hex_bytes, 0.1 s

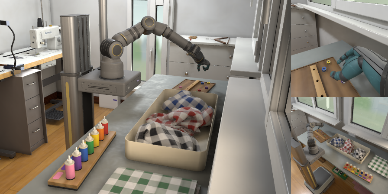R 380 455 1908, -9 83 55, 99 0 17, 17, tips 13 19 104, 13 60 105, 5 37 63. Base. Camera 580, 1 32 95, 100 -2 0

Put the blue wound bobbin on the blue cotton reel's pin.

7F083691B80984B7E7C99800800800800800800800800800800800800
